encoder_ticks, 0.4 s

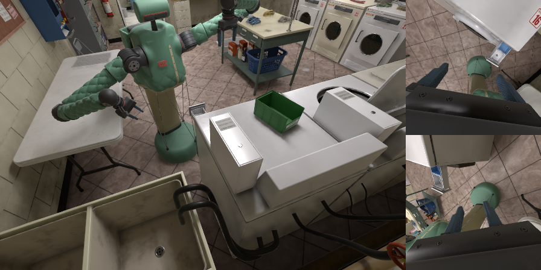R joints -11 70 27 135 -68 95 -140, 452 -404 1031, -6 52 -85, 6 -85 -52, 45. L joints 130 59 -95 126 -56 101 -111, 518 242 1287, 0 0 -100, 0 -100 0, 110. Torso joints 632. Camera 1363 -597 1713, -56 40 -73, 62 78 -5
1918,2849,2355,3579,1280,3134,454,45,3530,2720,962,3478,1409,3199,788,110,632

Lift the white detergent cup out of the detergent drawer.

1982,2812,2171,3598,1228,3088,300,45,3530,2719,962,3477,1409,3199,787,110,632
